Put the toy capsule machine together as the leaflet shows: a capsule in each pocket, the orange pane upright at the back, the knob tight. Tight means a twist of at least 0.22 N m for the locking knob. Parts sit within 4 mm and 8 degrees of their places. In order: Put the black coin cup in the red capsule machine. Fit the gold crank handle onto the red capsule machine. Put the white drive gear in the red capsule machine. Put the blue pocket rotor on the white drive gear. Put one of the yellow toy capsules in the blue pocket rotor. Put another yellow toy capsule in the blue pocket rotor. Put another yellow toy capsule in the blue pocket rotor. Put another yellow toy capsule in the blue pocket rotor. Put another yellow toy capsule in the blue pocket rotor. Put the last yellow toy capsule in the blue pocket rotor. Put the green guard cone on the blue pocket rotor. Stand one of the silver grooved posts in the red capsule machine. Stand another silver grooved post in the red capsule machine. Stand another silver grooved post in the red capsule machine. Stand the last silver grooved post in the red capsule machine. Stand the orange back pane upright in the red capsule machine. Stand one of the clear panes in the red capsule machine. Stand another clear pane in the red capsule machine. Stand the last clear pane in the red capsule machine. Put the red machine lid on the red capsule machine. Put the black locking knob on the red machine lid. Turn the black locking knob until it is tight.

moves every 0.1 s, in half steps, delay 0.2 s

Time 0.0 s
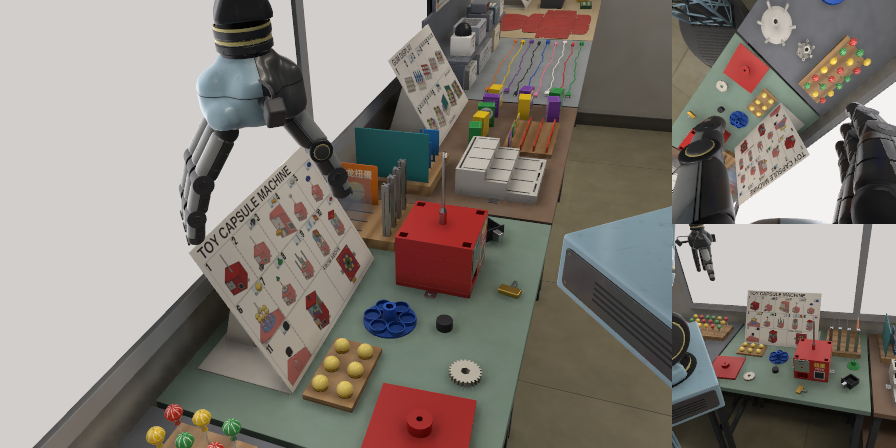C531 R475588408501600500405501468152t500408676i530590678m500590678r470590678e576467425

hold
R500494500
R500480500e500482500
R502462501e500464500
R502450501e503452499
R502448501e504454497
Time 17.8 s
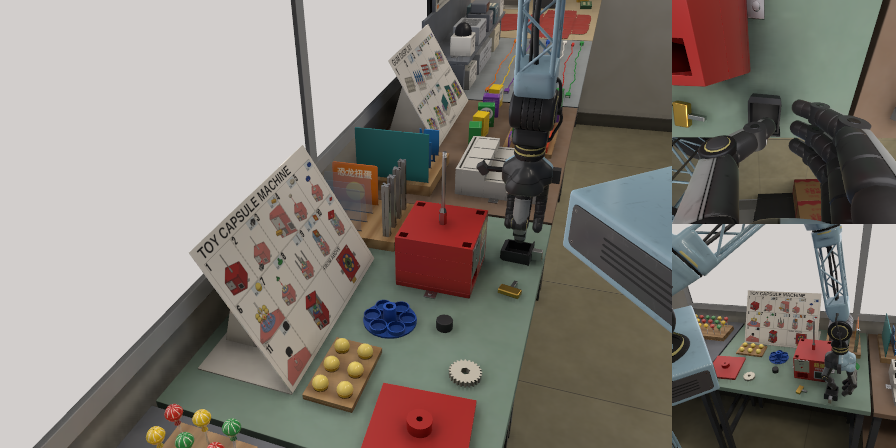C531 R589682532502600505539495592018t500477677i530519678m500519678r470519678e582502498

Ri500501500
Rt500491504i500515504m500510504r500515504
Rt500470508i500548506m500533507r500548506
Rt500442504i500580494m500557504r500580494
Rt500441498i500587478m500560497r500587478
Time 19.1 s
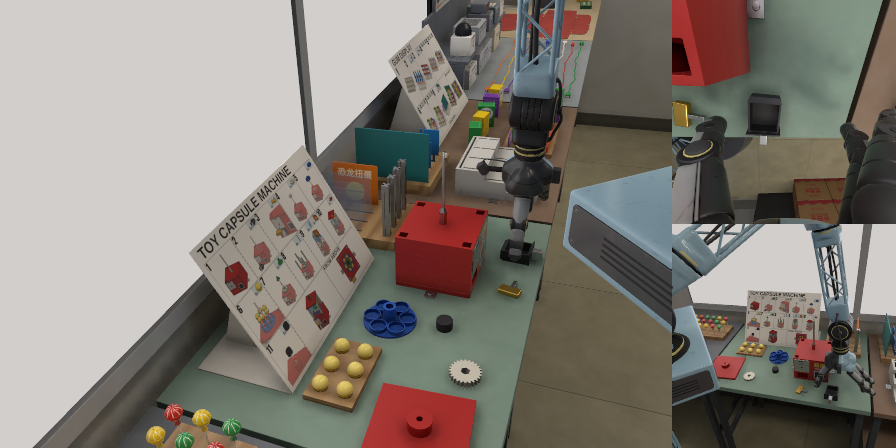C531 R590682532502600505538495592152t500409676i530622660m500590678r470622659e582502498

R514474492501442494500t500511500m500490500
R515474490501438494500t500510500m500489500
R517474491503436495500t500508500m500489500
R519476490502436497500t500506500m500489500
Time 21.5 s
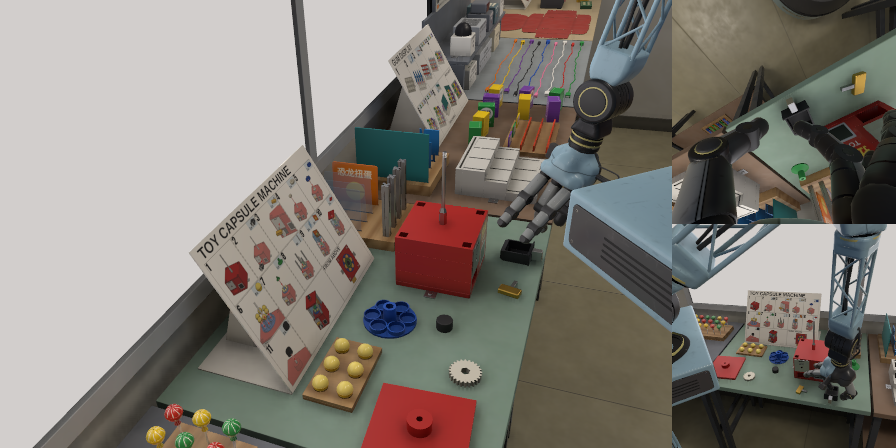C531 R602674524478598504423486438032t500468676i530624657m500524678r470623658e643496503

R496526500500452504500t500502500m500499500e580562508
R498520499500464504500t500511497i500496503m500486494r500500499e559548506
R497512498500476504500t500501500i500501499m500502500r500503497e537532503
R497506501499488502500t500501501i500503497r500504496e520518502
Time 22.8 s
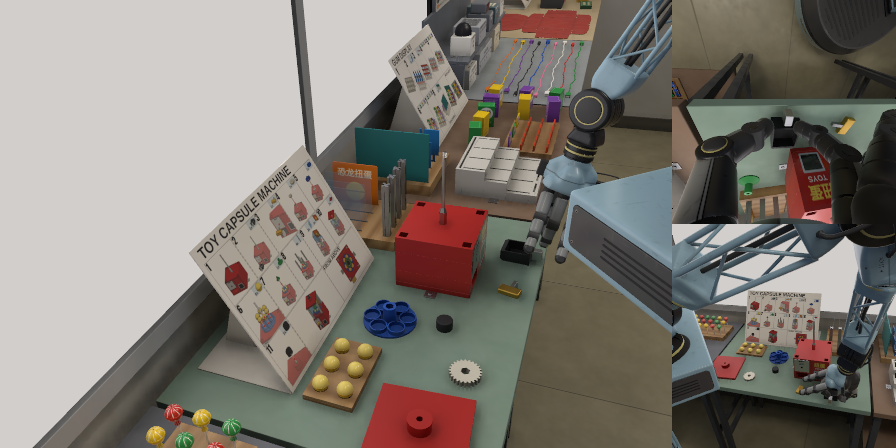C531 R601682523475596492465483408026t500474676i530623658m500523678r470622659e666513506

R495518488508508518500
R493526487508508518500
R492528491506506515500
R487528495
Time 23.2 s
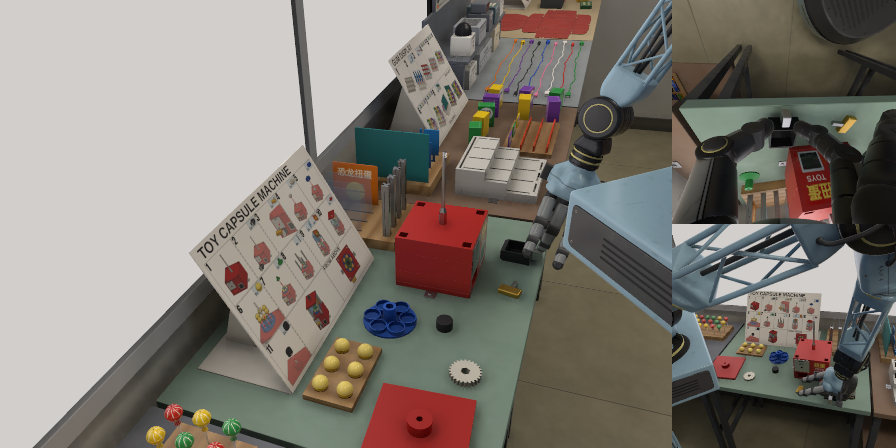C531 R600684522467594496463483408026t500474676i530623658m500523678r470622659e669515506

R488528498t500502500m500498500r500503497
R493520501502500501500t500506500m500495500
R496510500
Rt500505500m500495500r500503497
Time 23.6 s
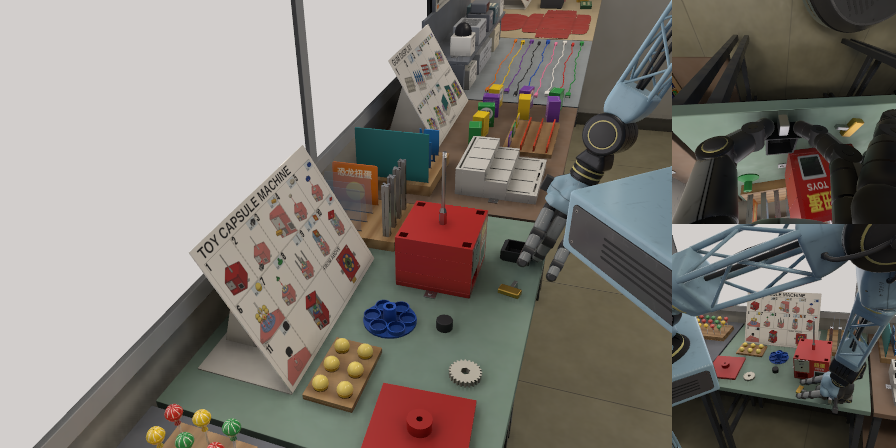C531 R597690521462593498463483409025t500475676i530623658m500523678r470622660e670520508

R498504499t500505500m500495500
Rt500505500m500495500
Rt500504500m500495500
Rt500504499i500501499m500492497r500503497
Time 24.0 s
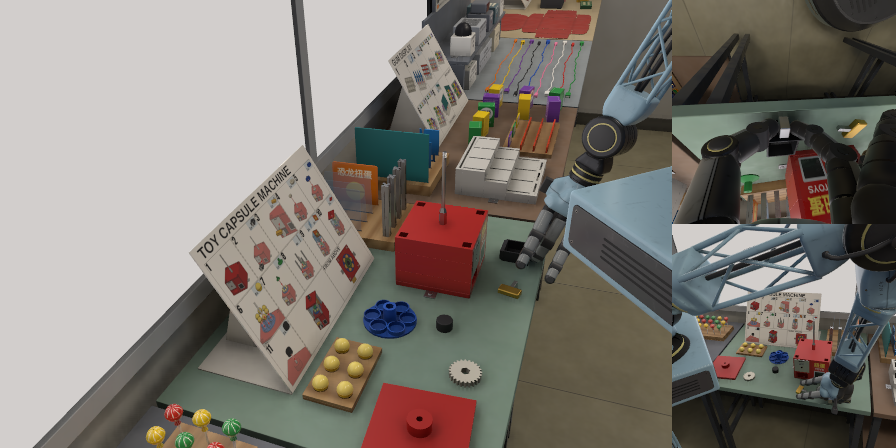C531 R597690521462593499463484409012t500481676i530623658m500517678r470621660e668521509

Rt500513494i500498502m500477489r500500499
Rt500522489i500494505m500465480r500496503
Rt500524487i500491507m500463478r500494505
Rt500524488i500491507m500463479r500494504
Rt500519491i500493505m500469484r500495503
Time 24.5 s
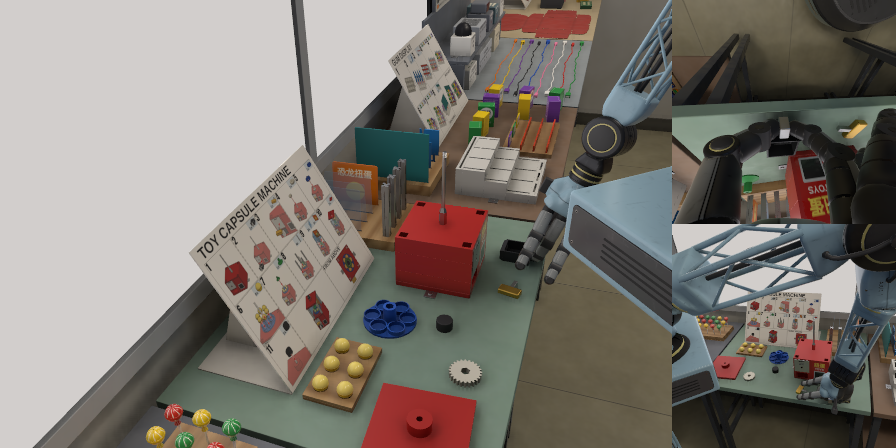C531 R597690521462593499463484409008t500484675i530619662m500514677r470615665e667521509

Rt500513495i500495503m500477490r500494504
Rt500510497i500497502m500482493r500492505
Rr500492505
R498498499t500513495i500504498m500478490r500496503
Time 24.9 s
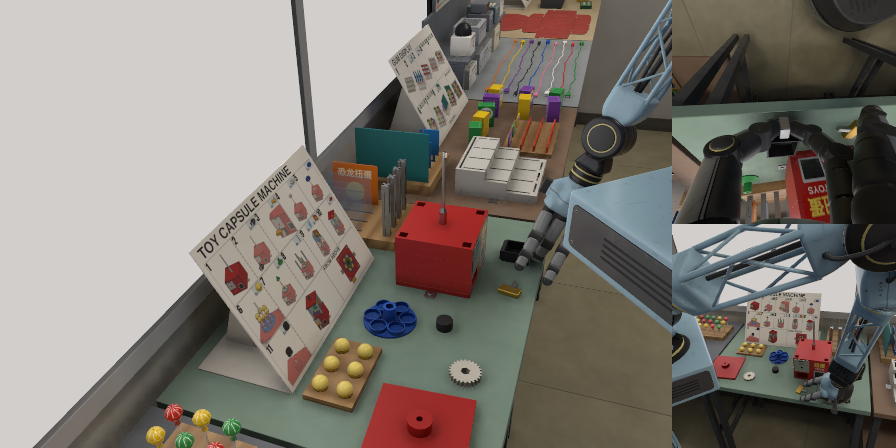C531 R597691521462593499463484409008t500484675i530605672m500515678r470609670e668521509

R495480493t500516493m500474487r500498501
R487462479499498497500t500515493m500476488
R473456455498496495500t500511496i500501500m500482493r500503498
R458464433497496494500t500512495i500499501m500480492
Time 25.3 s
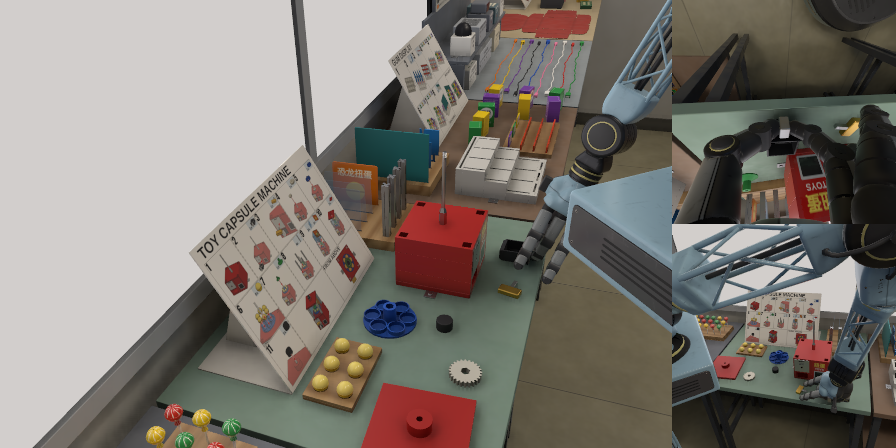C531 R596688520462593499463484409008t500483675i530606671m500515678r470603674e667520509

R447472422495496493500i500499500e374442503
R448478420495496493500t500515493i500500499m500476488r500506496e376454499
R451488420497496494500t500518492i500501499m500472486e384468499
R452496422497496494500t500520490i500496502m500468483e384482499
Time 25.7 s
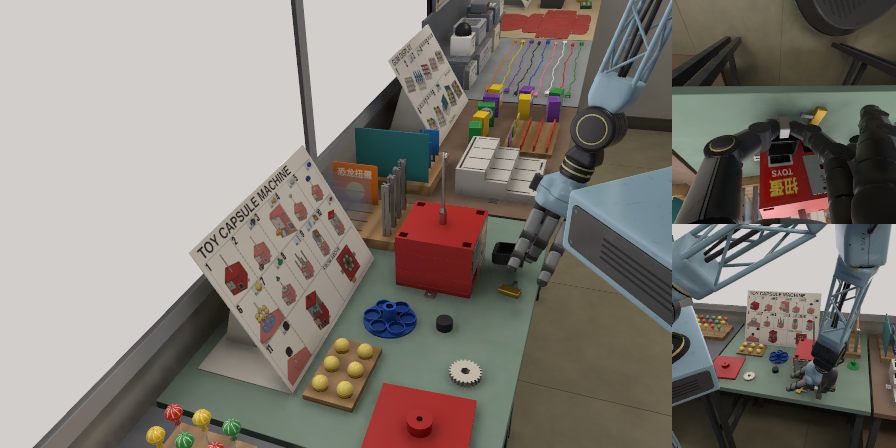C531 R588681507466594496464483408008t500483675i530605672m500515678r470604673e648507508

R463512440497496494500t500523488i500493504m500464480e403502505
R479530468t500524488i500494503m500463479e435524514
R495534488t500519491i500495503m500470484e468532516
R499518497498500499500t500513495i500494503m500478490r500502499e491518508
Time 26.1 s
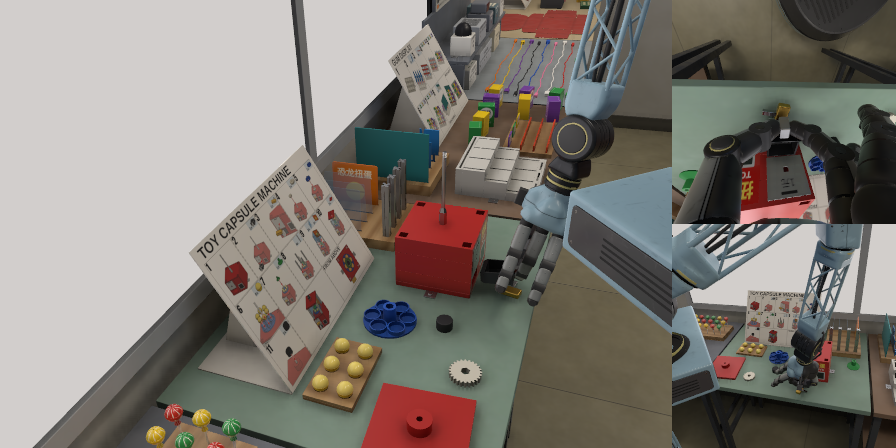C531 R580682492471595494466483408007t500484675i530602673m500515678r470603673e625503508

Rt500511495m500480491r500503498e499504502
R500498500t500510496i500498501m500482493
Ri500499500r500504498
hold
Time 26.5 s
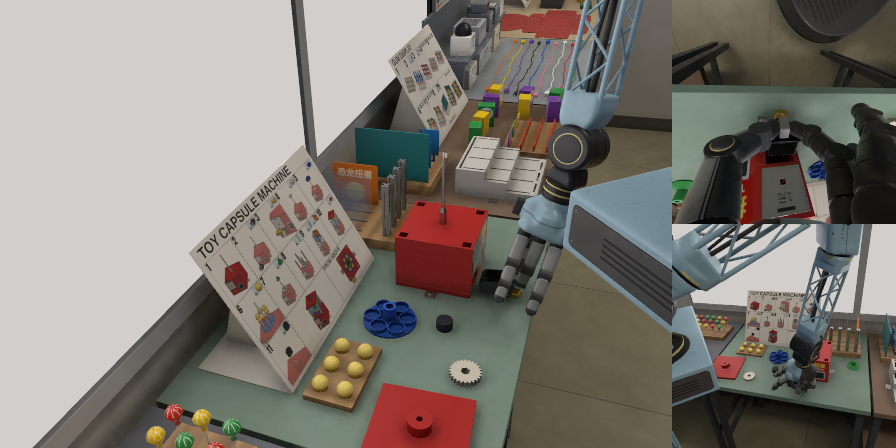C531 R579685492471595493466483408008t500483675i530596676m500515678r470604673e621507510

R500500500
hold
Ri500499500m500482492r500498501
R497500501502502501500
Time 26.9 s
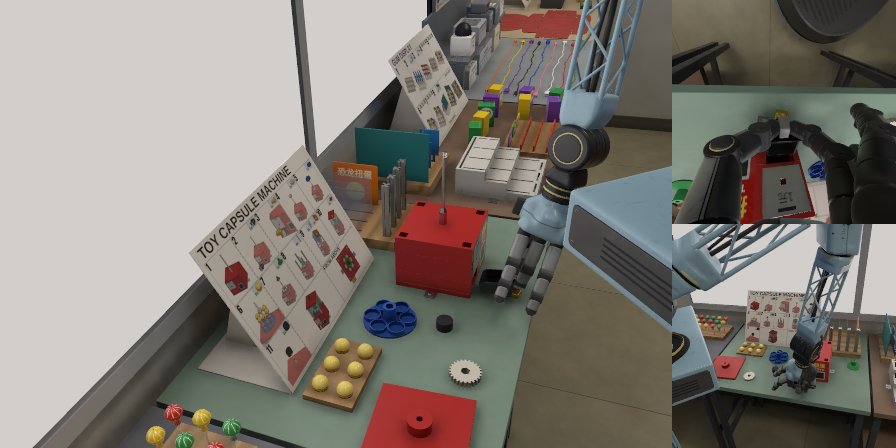C531 R579685492471595493466483408008t500483675i530595676m500515678r470607671e621507510

R494500503504502500500
R489500503504502500500r500497501
R486500504504502500500
R489502503504502500500r500497501
R491502504504502500500r500495502
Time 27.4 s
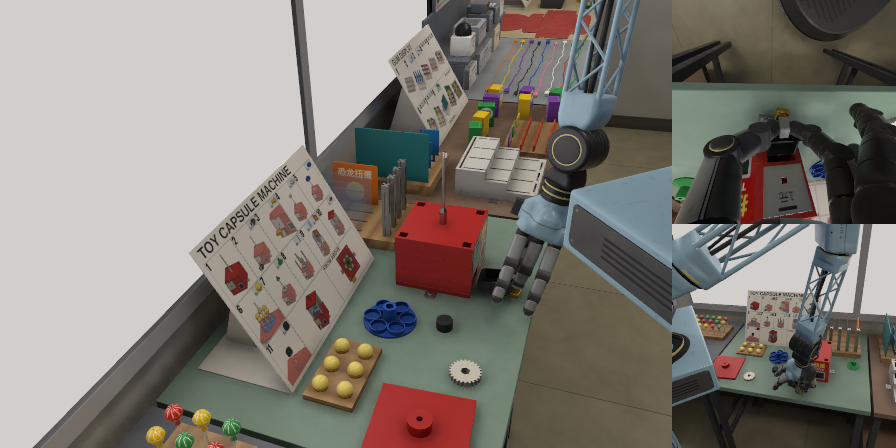C531 R578685492471596495465484408008t500483675i530594676m500515678r470604673e618506510

R491502504503500502500r500494503
R491504504503500504500
R492504502
hold
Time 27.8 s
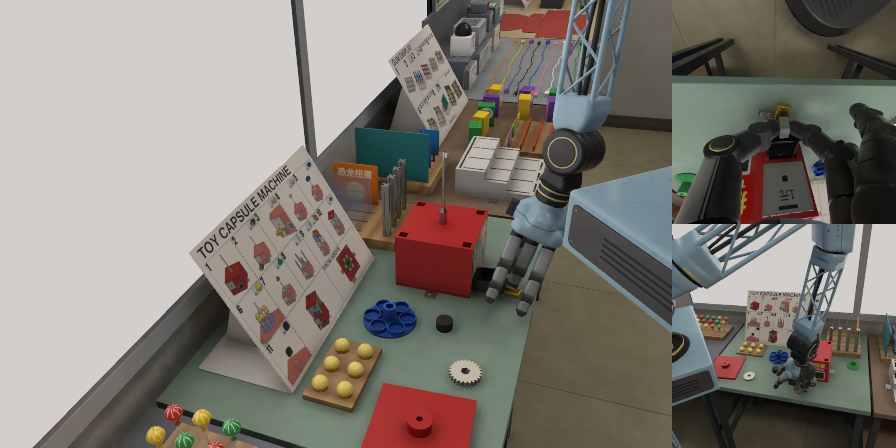C531 R576686493470595498464487408008t500483675i530594676m500515678r470598675e613507510

hold
hold
hold
R490504506503500506500
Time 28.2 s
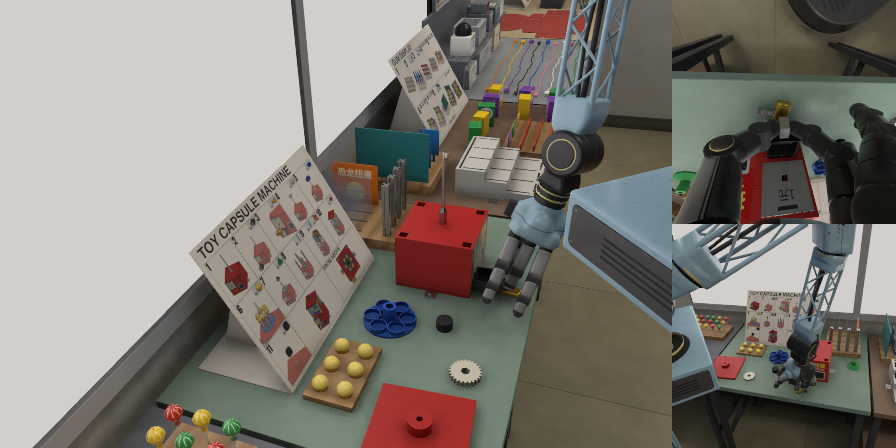C531 R575686494469595498464487408008t500483675i530594676m500515678r470596676e613508510

R478510511505500512500
R471510516505500512500e524526514
R468508516504500509500r500499500
R465504513t500512495m500480491
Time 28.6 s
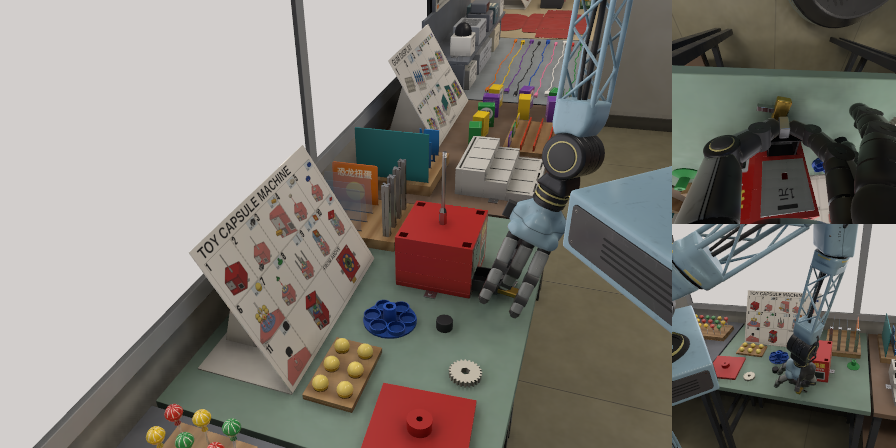C531 R573687494465594500465487407008t500483675i530594676m500515678r470596676e615510511

R470502513t500515493m500477489
R474500513t500512495m500481492r500499500
R481500510t500510496m500484493
R490502506t500503499m500494498
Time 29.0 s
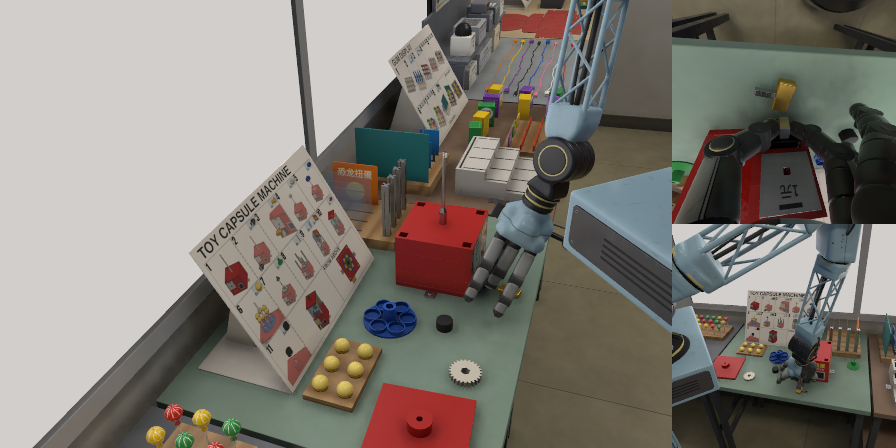C531 R566688497462592501465487407008t500483675i530594676m500515678r470595676e615512512

Rt500499500m500499500r500501500
Rm500499500
Rt500498500m500499500
Rt500498500m500500499
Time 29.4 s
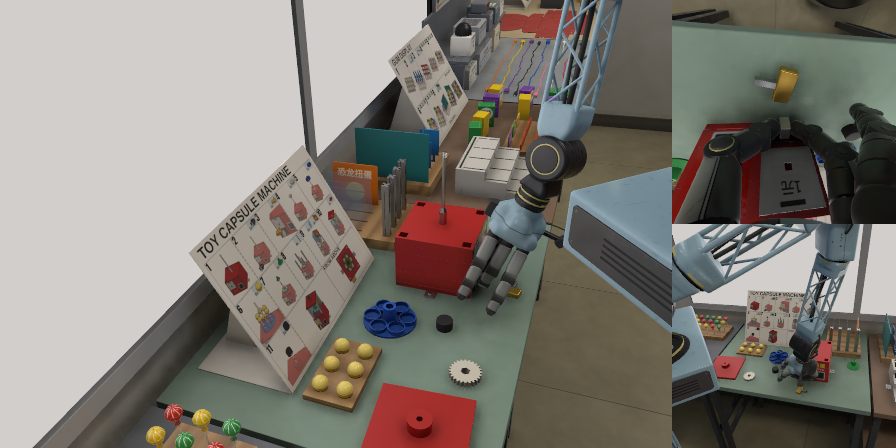C531 R564688498462592501465487407010t500483675i530594676m500516678r470594676e614512512

Rt500496500m500502499
Rt500492500i500510495m500507499r500510495
Rt500491501i500519489m500510500r500517491
Ri500520489m500507501r500520488
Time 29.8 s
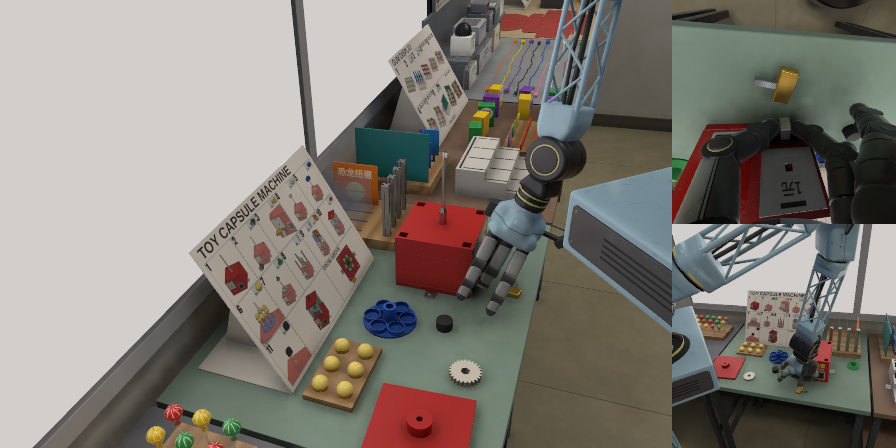C531 R564688499462592502465487407013t500481675i530594676m500518678r470595676e614512512

Ri500519487r500516489
Ri500512491r500513490
Ri500509493r500510492
Ri500506495m500499500
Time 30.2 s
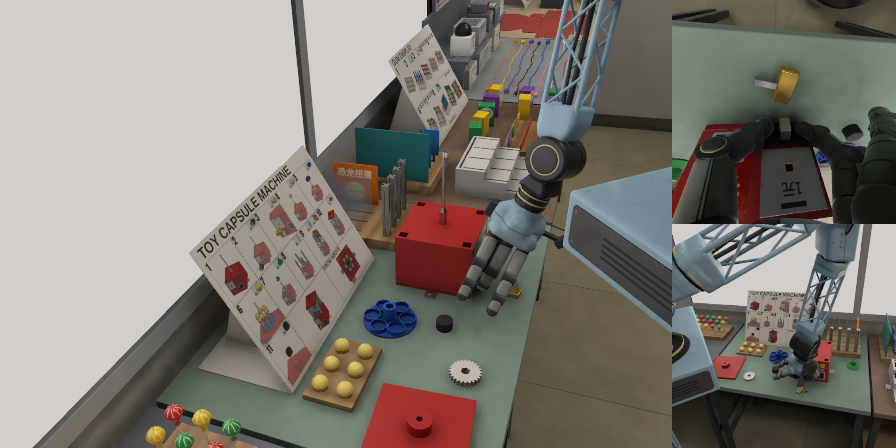C531 R564688499462592502465487407030t500473676i530615665m500526678r470614665e614512512

R503500499
R504500497
R506500497i500503497r500501499
hold
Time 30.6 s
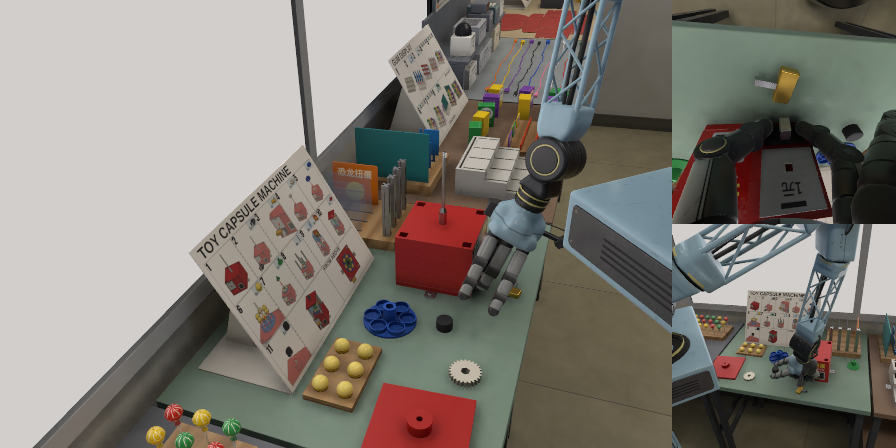C531 R564688499462592502465487407030t500472676i530623659m500526678r470623658e614512512

hold
hold
R508486498
R515474497
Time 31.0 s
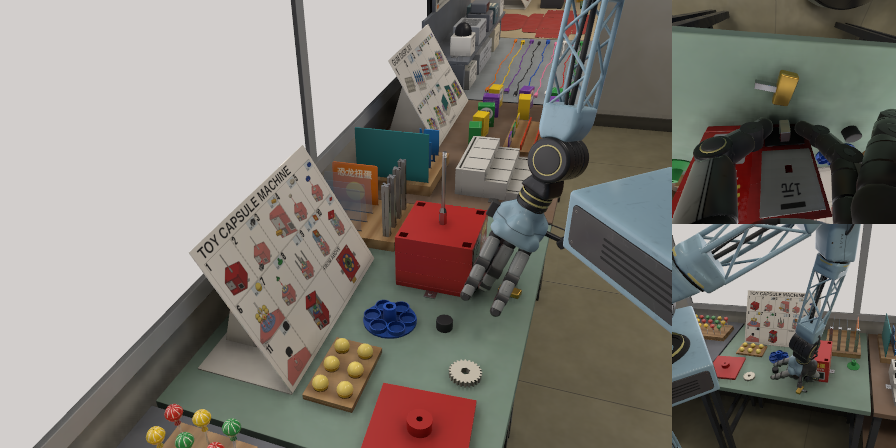C531 R565688498462592502465487407030t500472676i530622659m500525678r470624657e614512512

R520468497
R517472498
R510482499
hold
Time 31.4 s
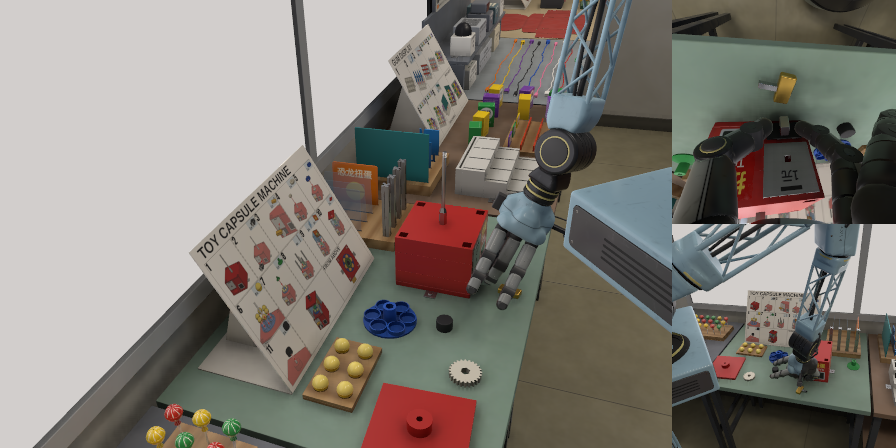C531 R568683498462592502465487407030t500472676i530622659m500525678r470624657e617508511

hold
hold
Rt500497501m500503501
Rt500482505m500519504
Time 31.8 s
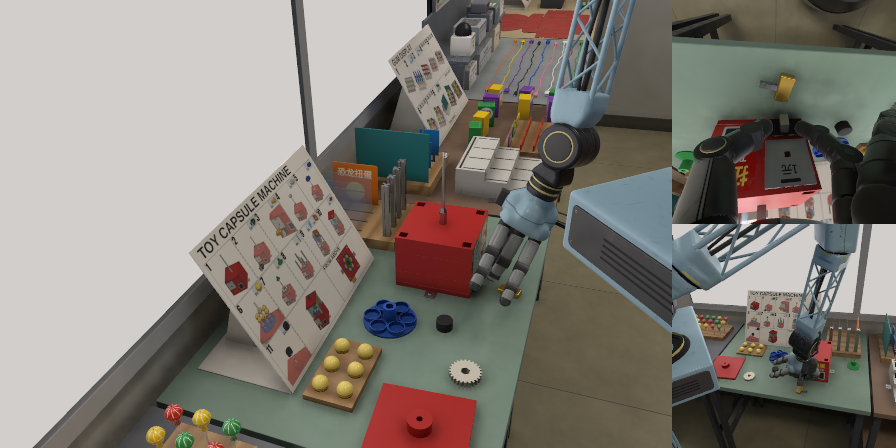C531 R568682498462592502465487407030t500472676i530622659m500525678r470624657e619506510

Rt500458506m500542505
Rt500442500m500554500
Rt500449495m500548495
Rt500466493m500529494
Rt500485495
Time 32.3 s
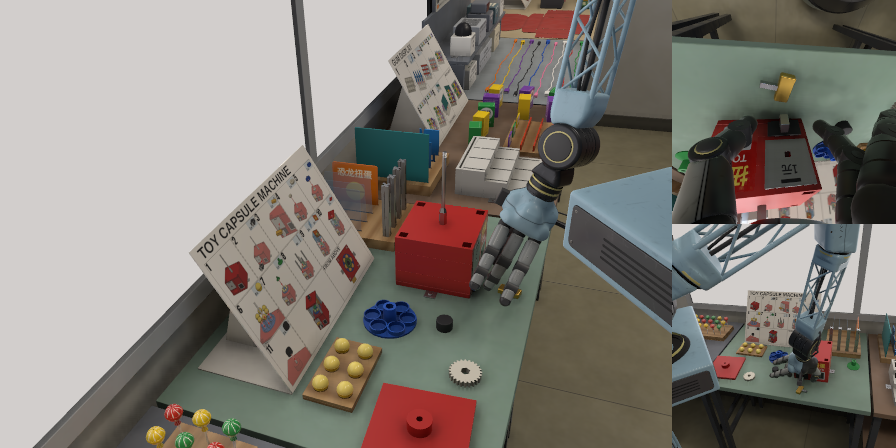C531 R568682498462592502465487407098t500440683i530622659m500561684r470624657e619506510

Rt500494498
hold
R500496500499502497500t500502499i500502498m500497500
R503490499498504495500t500506500m500493500
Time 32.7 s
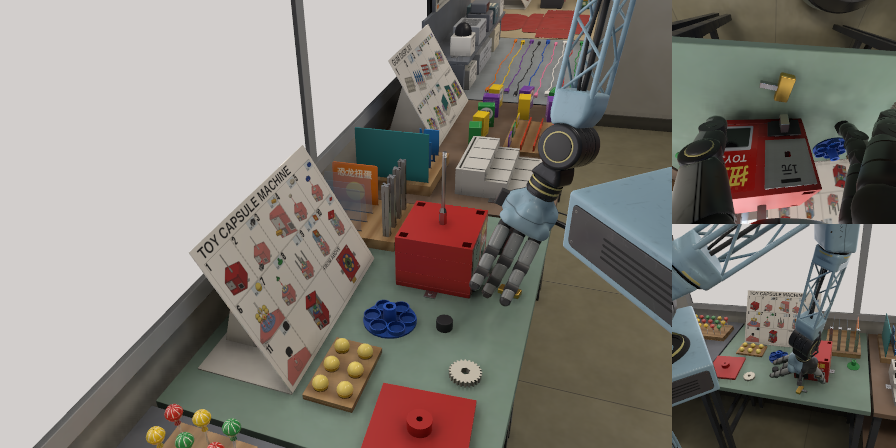C531 R568682498462592502465487407152t500409677i530622659m500590678r470624657e619506510

R503486499500506491500t500509500m500490500
R505488498499506490500t500510500m500489500
R504492497498506487500t500510499m500489499
R507496499498506487500t500509499m500489499
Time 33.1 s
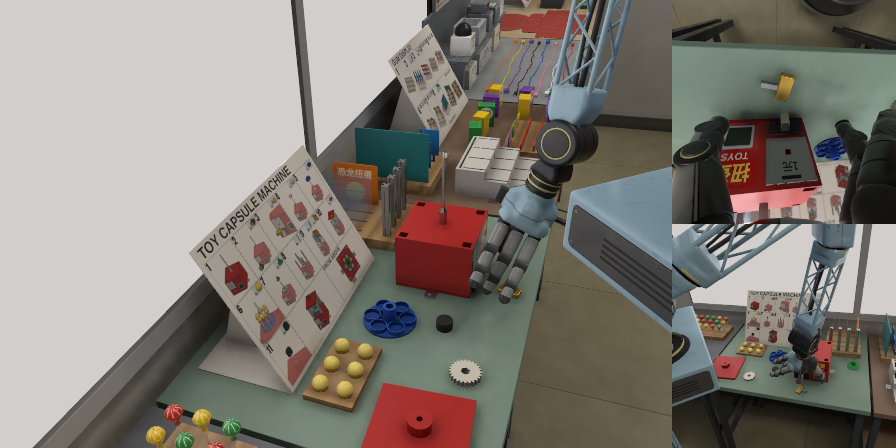C531 R569680498465594502462488408146t500414676i530622660m500583679r470624657e615503508

R507498499498506487500t500507499m500490499
R510500499498506487500t500506500m500490500
R509500500497506489500t500507500m500489501
R507500499497506489500t500508500m500488501
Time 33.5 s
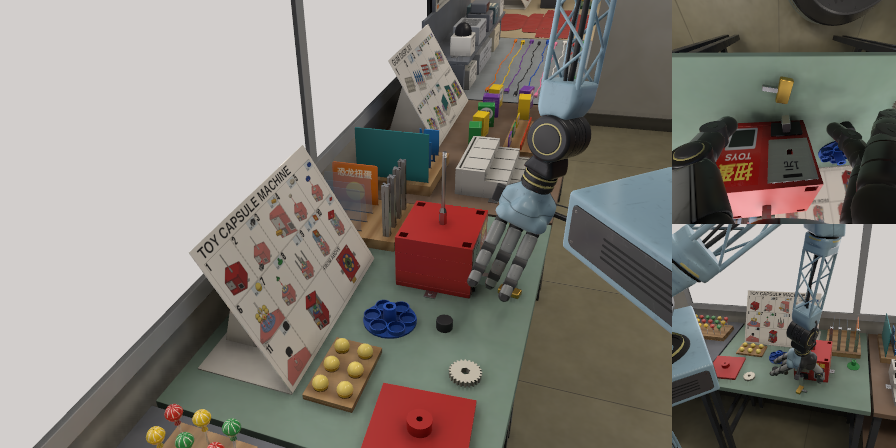C531 R570679497473596502458490410121t500425676i530621660m500569678r470624657e606499504

R507502499498506487500t500509500m500488500
R510504499500506488500t500509500m500489500
R510506499498506487500t500509500m500489497
R510506499498506487500t500509500m500489492
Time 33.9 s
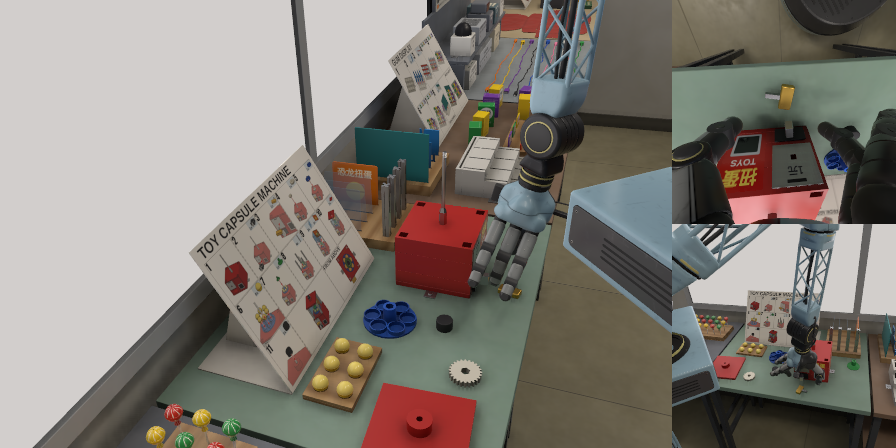C531 R572680497480598501453492412101t500432676i530621660m500556678r470624657e599497501

R509506500498506487500t500509500m500488488
R508508498498506487500t500509500m500494493
R509512500497506489500t500509500m500496493
R510518499497506489500t500509496m500498495
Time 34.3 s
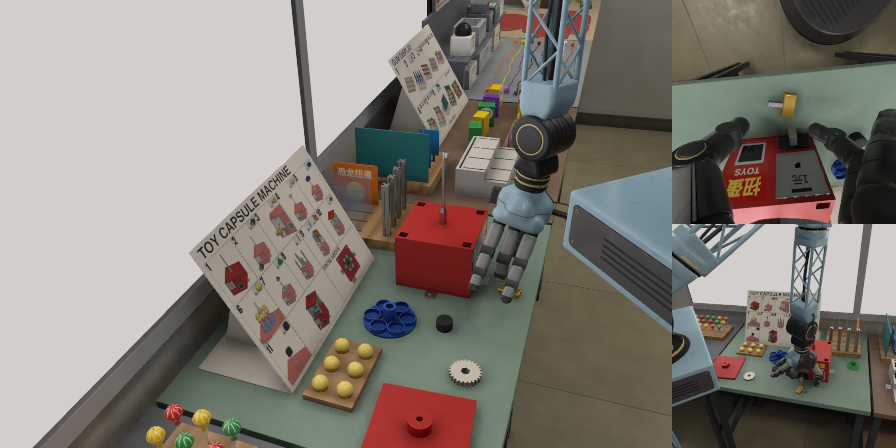C531 R575681497488599501449495414076t500442676i530621660m500541671r470624657e590497498

R509522500499506490500t500510492
R505524498498504492500t500511487
R505524498499502493500t500505493
R505524498t500504492
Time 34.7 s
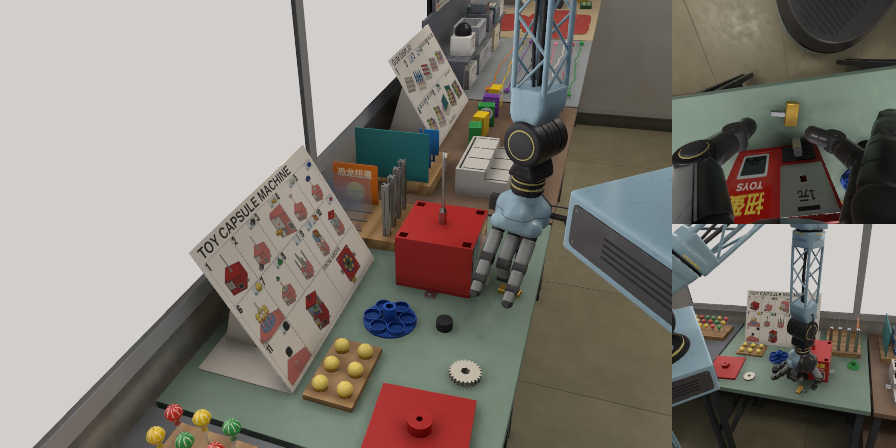C531 R577684497495600499445497417061t500452673i530621660m500536663r470624657e582500497

R500520500499500497500t500502496
R500514500t500502502i500502498m500495499r500498501
R502510501t500498502i500503497m500500501r500501500
Rt500500499m500499500
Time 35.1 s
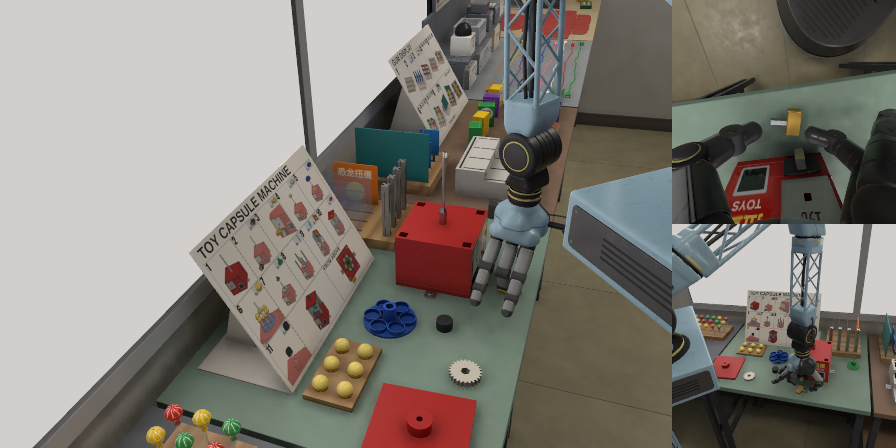C531 R577689497499600499444498417052t500461663i530621660m500536663r470624657e578504498

Ri500505496m500502501
Rt500501497
hold
Rm500501500
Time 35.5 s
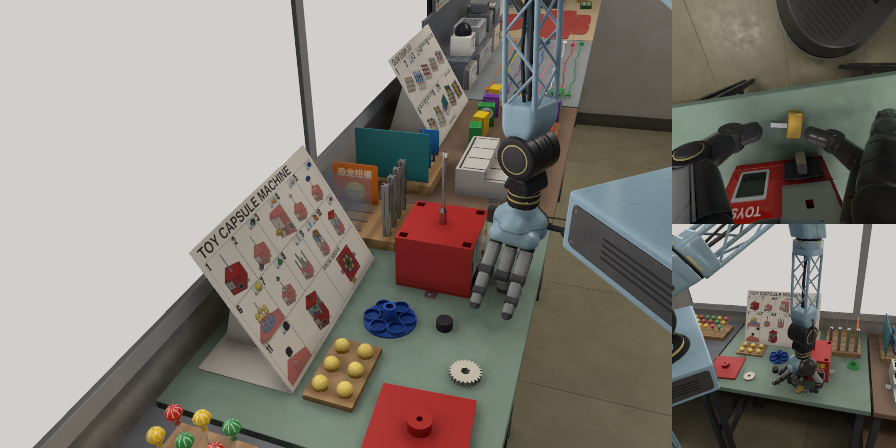C531 R577690497499600498444498417051t500461662i530621660m500535663r470625656e577506498

hold
hold
R498502499
R497504498500502500500
R497508498
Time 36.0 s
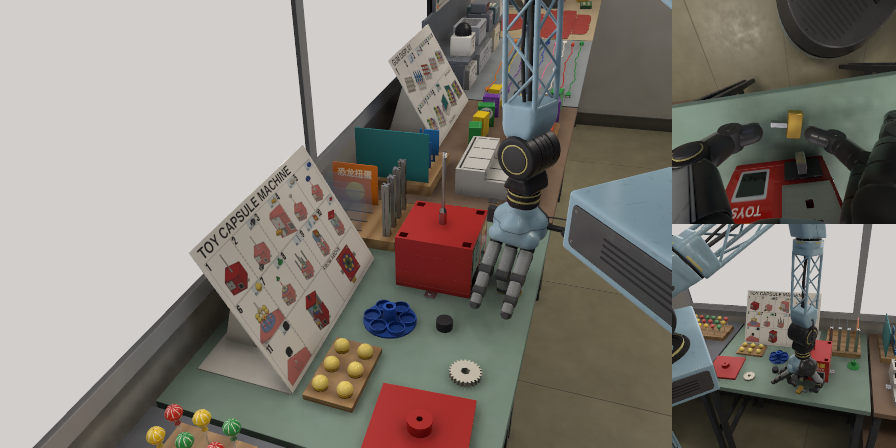C531 R578690497499600498444498417052t500461661i530625657m500536663r470625656e577506498

R497508498
R498510499
R498510499
R500512500
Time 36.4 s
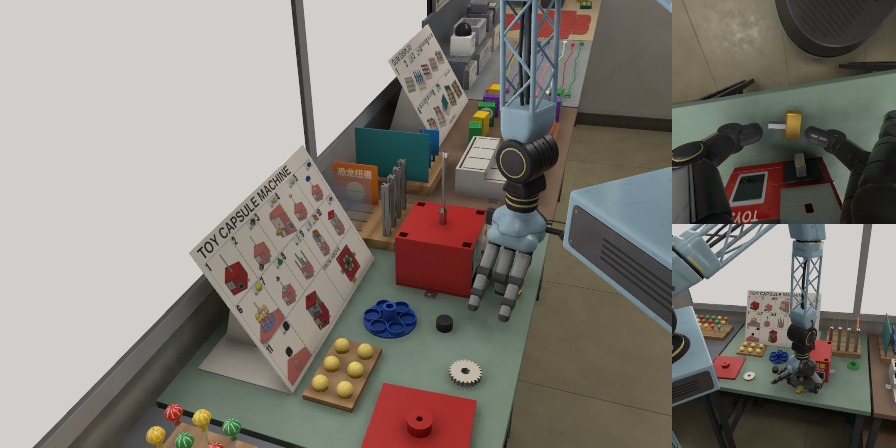C531 R577692497499600498443498418052t500461661i530625656m500536663r470625656e576507498

R500510500
R500508500
R500506500
R500506500
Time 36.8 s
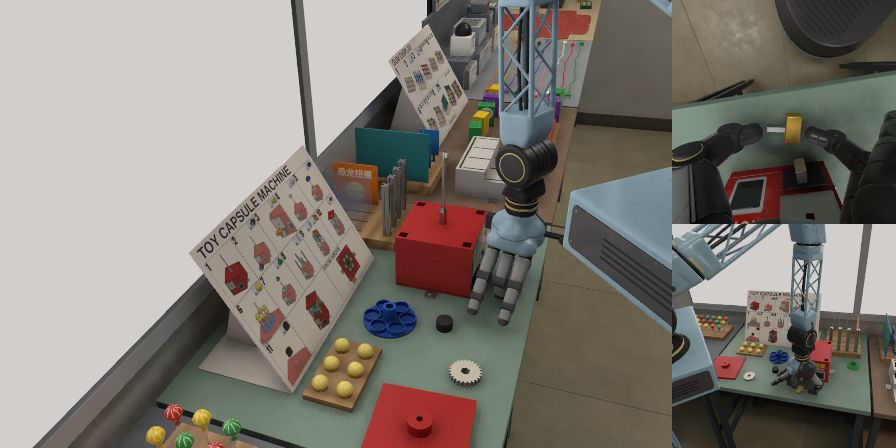C531 R577694496499600498443498418052t500461661i530625656m500536663r470625656e575509499

R500506500
R500504500
R500504500
R500500500
